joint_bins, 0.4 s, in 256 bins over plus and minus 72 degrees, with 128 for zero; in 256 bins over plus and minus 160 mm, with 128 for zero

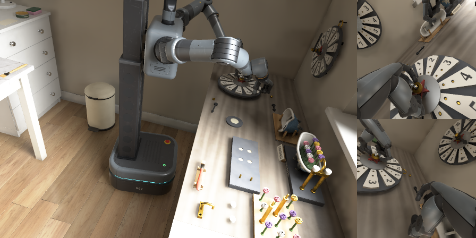R joints 106 67 -113 116 71 -31 50, 595 -83 878, 1 0 -100, 82 57 0, 21, tips 17 20 108, 26 72 109, 6 44 75, -13 40 67. L joints 100 82 -121 125 52 -28 60, 556 184 824, 0 0 -100, -90 44 1, 19, tips 18 -22 107, 26 -71 109, 6 -43 75, -13 -40 66. Torso joints 530. Base. Camera 118 -1282 1530, 5 80 -60, 99 5 15

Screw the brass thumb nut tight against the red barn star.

128 128 128 128 128 128 128 57 128 128 128 128 128 128 128 128 128 128 128 128 121 113 141 133 122 66 209 50 128 128 128 128 128 128 128 128 128 128 128 128 128 128 128 128
